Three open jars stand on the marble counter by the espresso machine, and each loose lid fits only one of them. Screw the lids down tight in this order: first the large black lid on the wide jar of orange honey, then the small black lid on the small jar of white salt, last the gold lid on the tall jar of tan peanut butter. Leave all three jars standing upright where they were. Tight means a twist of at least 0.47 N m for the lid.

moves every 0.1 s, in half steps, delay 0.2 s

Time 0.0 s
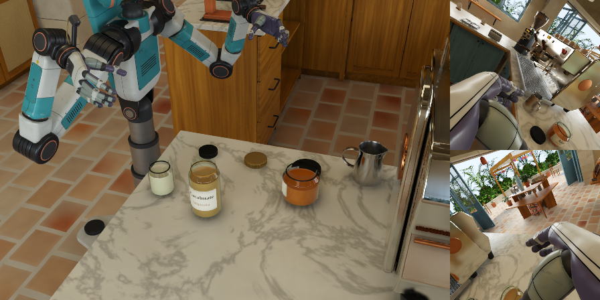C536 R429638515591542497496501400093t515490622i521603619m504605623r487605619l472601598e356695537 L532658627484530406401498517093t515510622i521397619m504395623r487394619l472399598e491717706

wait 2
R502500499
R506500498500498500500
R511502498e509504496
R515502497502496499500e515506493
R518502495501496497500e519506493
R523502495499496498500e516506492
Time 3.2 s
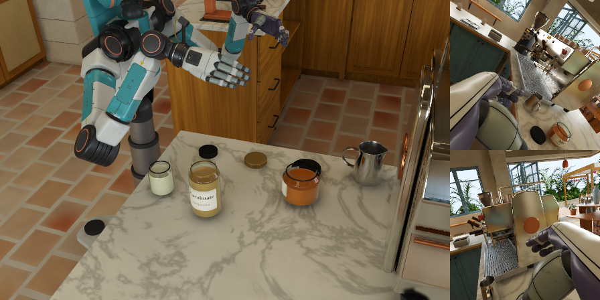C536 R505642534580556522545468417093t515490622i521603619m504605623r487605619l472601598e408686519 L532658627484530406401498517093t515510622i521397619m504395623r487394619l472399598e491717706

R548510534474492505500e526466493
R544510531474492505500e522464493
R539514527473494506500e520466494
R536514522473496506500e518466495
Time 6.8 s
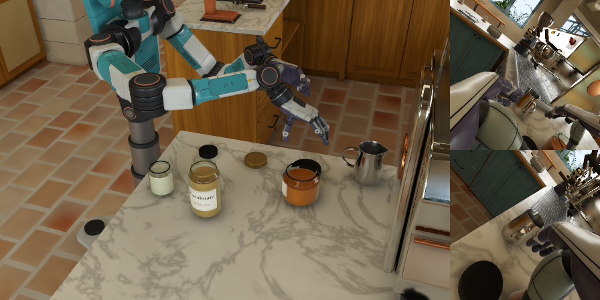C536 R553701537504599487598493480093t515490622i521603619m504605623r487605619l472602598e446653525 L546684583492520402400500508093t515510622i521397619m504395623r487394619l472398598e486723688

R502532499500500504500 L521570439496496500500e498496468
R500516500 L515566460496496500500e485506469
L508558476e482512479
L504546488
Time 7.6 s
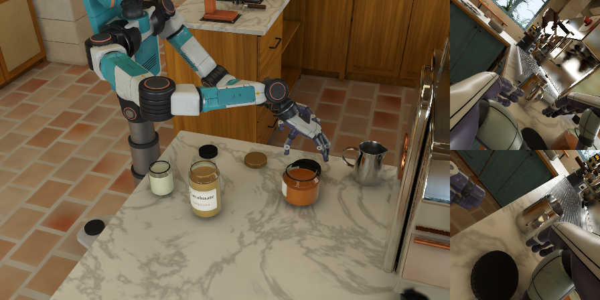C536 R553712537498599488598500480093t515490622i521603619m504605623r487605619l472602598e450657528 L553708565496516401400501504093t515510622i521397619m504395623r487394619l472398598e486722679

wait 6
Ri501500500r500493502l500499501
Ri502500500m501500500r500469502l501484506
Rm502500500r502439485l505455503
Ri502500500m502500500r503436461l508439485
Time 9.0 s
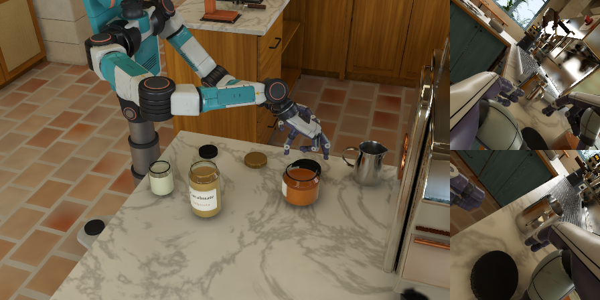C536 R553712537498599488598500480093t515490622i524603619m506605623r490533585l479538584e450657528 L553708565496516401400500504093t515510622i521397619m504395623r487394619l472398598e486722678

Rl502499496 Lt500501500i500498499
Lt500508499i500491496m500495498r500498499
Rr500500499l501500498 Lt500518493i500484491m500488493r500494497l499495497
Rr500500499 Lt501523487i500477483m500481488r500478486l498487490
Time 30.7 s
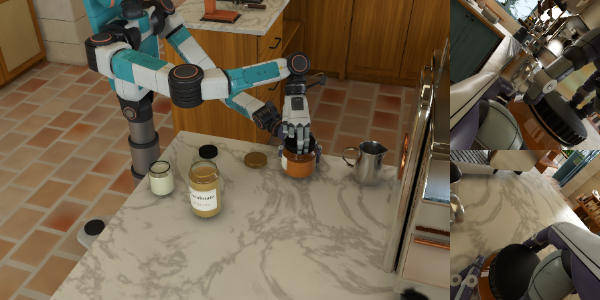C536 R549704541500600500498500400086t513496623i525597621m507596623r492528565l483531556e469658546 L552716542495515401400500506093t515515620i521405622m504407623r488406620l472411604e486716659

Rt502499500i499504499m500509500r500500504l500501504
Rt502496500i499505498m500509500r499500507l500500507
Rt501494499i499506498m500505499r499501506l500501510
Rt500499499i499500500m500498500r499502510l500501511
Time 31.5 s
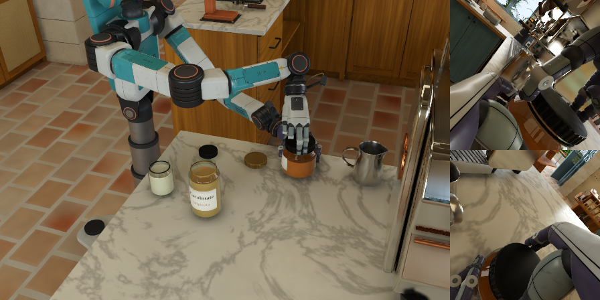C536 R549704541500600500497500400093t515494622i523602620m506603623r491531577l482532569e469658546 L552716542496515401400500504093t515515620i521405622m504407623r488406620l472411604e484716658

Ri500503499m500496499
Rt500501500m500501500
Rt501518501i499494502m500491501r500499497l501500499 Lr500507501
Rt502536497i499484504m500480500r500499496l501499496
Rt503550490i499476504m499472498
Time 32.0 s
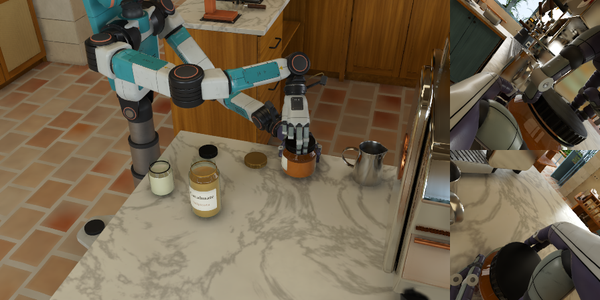C536 R549704541500600500497500400086t515499622i524602619m506599623r491531579l482532570e469658546 L552716542496515401400500504093t515515620i521405622m504407623r488406620l472411604e484716658

Ri499478503r500499496l502499496
Rt504551488i498477503m500471496r500499496l502500496
Rr500499496
Rt505550488r500499496l501499496
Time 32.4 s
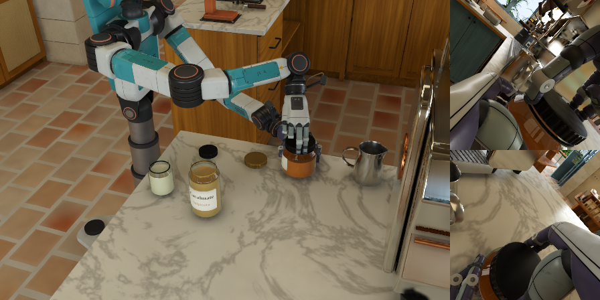C536 R549704541500600500497500400082t514502622i524599621m506597623r491530575l483531566e469658546 L552716542496515401400500504093t515515620i521405622m504407623r488406620l472411604e484716658

Rr500499496l500499496
hold
Rr500499496l500500497
Rr500499496 Lt500468503i500525502m500512500r500504500
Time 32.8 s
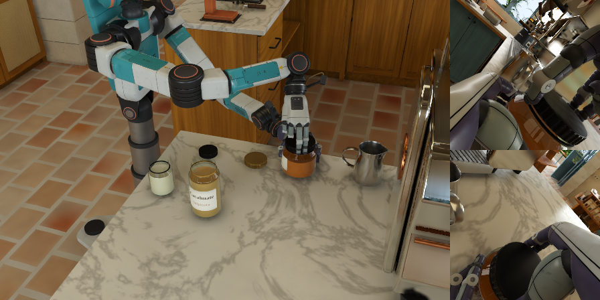C536 R549704541500600500497500400081t514502623i524599621m506597623r492529571l484530561e469658546 L552716542496515401400500504093t515515620i521405622m504407623r488406620l472411604e484716658

Lt499490502i500508501m500504500r500501500
Rr500500496l500501499 L501500502t500501500i500499500m500499500r500499500
Lt500501499l500499500e507498507
L502500503t500501499
Lt500500499i500501500m500499500r500499500l500498499
L500500504t500502498i500499499m500497500r500497500l500497499e508498509
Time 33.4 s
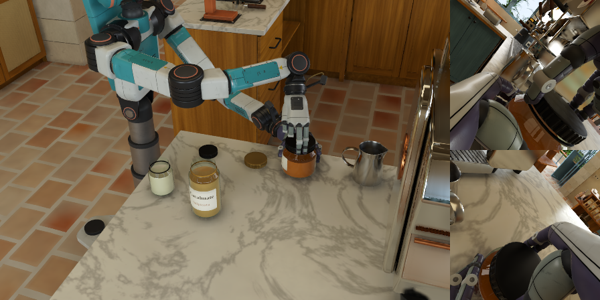C536 R549704541500600501497501400081t514502623i524599621m506597623r492528565l483531557e469658546 L552716542496515401400500504093t515517620i521402621m504405623r488404620l472411604e485716659

Rt505550487r500501498 L499498517t501505496i500492496m500491500r500495501l500493497e513500525
L500496533t500508495i500483492m500485496r500484495l500492496e513506539
L501492554t498508495i500485492m500484493r500483493l500487493e513512561
R501500497 L501486573t499509493i500486492m500485492r500483491l499481487e515514578
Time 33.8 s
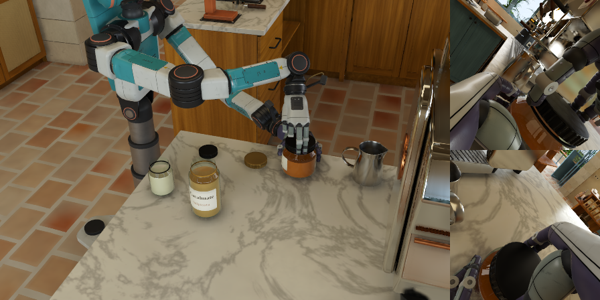C536 R549704541500600501497501400081t514502623i524599621m506597623r492528565l483531556e469658546 L552716544497515401400500504093t516520618i521401620m504401623r487402620l472408603e487716662

R501492497 L496466583503500498500t501508493i500491493m500488492r500491494l500485489e521506591
R500484496 L486442578509502492500t503505494m500492494r500492494e523498588
R498476482 L463420550520504480500t503501498l500495495
R495468466499504498500 L441412519532504468500t501498501m500498499l499496496
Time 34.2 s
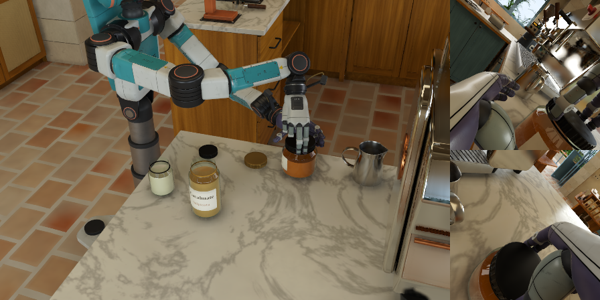C536 R549704541500600501497501400081t515502623i524599621m506597623r492529564l483531556e469658546 L552712559497517401400500503093t512530612i521382610m504383615r487383612l471389591e490719678

R492470443499506498500 L425426501539502454500t501497502
R490476425500506500500 L419450495544500446500t500497503e523476499
R491482420499506498500 L419468495546500442500e523474492
R491488420499506498500 L417478496548502441500t500499502e524472485
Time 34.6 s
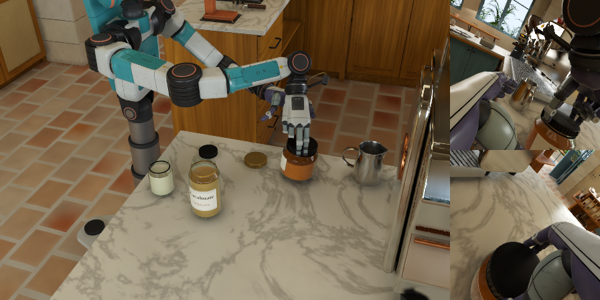C536 R548700533500600500494500400080t517503623i524599621m506596623r492529564l483531556e468656545 L541697566502538407403522507093t515530610i521380608m504378612r487378608l471383586e495715686

R491496427497506499500 L414486496551506446500e529464479
R492500439497506499500t501548487i497476503 L413488494555510453500e534454468
R494508461 L410490493558518465500e538442459
R495514482 L406494494560526476500e544422453
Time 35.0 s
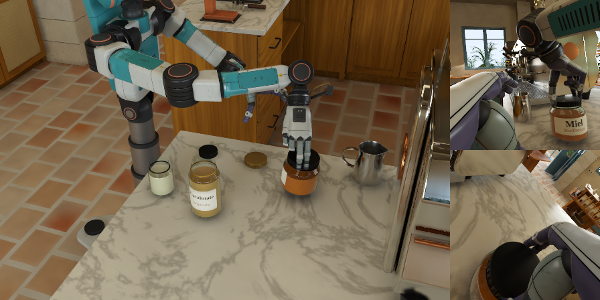C536 R547700516500600500490500401080t517503623i524599621m506596623r492529564l483531556e466655542 L524693566523563426420556522093t515528612i521380608m504378612r487378608l471383586e500709683

R498512494500500500500 L410498496560532490500e540414451
R500504500 L414500496559534503500e527424445
L417506494555536512500e513440442
R500504500 L422516493551536517500e505454445
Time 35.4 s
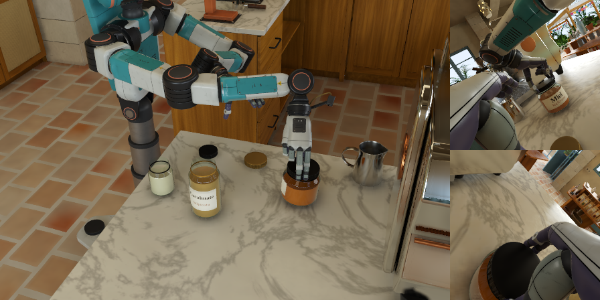C536 R546702510500600500488500401080t515504623i524599620m505597623r492529564l483531556e466656542 L504693566527585455439552560093t515528612i521380608m504378612r487378608l471383586e509693674

L429536493545534521500
L437554495537530521500
L457562496526522514500
L477560498513512509500
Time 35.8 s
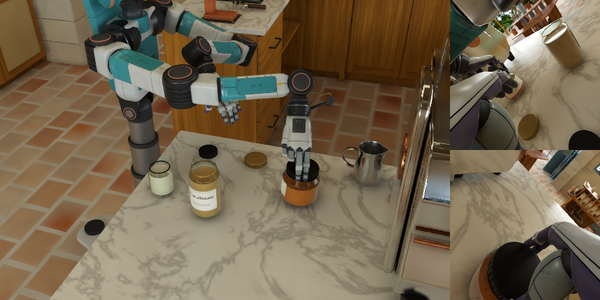C536 R546703510500600500488500401080t514504623i524599620m505597623r492529564l483531556e466656542 L487698565509599486456517588093t515528612i521380608m504378612r487378608l471383586e510684662

L487548499506506506500
L493532500505504504500
L496516500
hold
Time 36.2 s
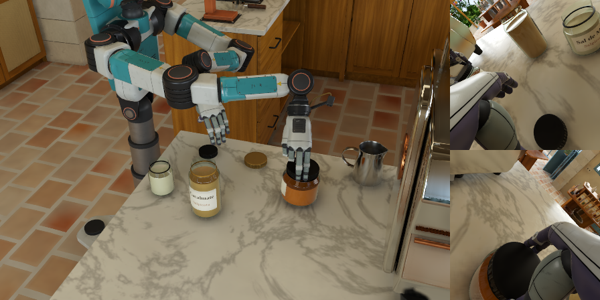C536 R546703510500600500488500401080t514504623i524599620m505597623r492529564l483531556e466656542 L480711565501600499465501594093t515528612i521380608m504378612r487378608l471383586e507688660

hold
hold
hold
hold
Re502516503
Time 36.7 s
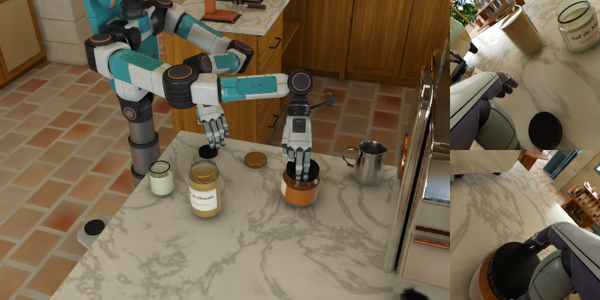C536 R546703510500600500488500401080t514504623i524599620m505597623r492529564l483531556e466656542 L479713565500600500466500594093t515528612i521380608m504378612r487378608l471383586e507689660

R501510502t504534495i498483503m501479499r500500499
R499508503t501510500i499495501m501494500
R501506502t501500500i500501500m500501500r499500500l499500500
Rt501500500r499500500l500500499
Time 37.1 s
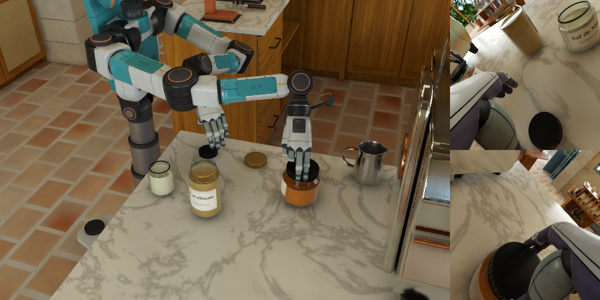C536 R546703510500600500488500401080t513504623i524600620m505597623r492529564l483531556e466658542 L479713565500600500466500594093t515528612i521380608m504378612r487378608l471383586e507689660

Rt501501500i500501500m500501500r500500499l501500500
R502500503t502501500i500501500m500501500r501500500l501500500
R499494503t502499500i500502499m501503500
R499478503t503495499m501506500r500500503l500500506
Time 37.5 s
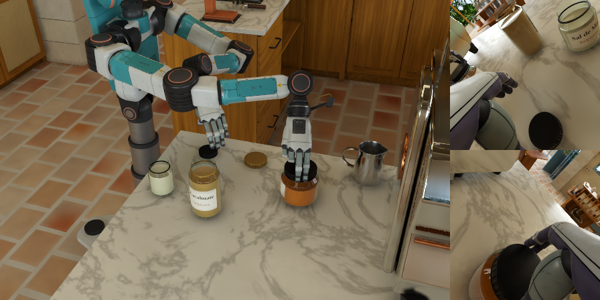C536 R546703510500600500488500401086t512499622i524601620m505599623r491529564l483531556e466658542 L479713565500600500466500594093t515528612i521380608m504378612r487378608l471383586e507689660

R496456500502500499500t503489499i500502499m502506500r500499506l500499507
R478434502503498493500t502489499m501503500r499501509l500500506
R458424501504496488500t501494500l500501508
R432428498507492481500t500499500l500501505
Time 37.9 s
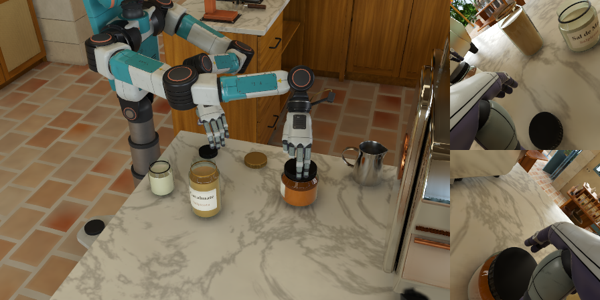C536 R546698510500600500488500401093t514495622i524603619m506605623r492529568l483531560e466656542 L479713565500600500466500594093t515528612i521380608m504378612r487378608l471383586e507689660

R415440500510490475500r500502504l499501507
R397456502511490469500r500501503l500500504
R385470502512488466500l500501503
R379484499511488465500l500501502
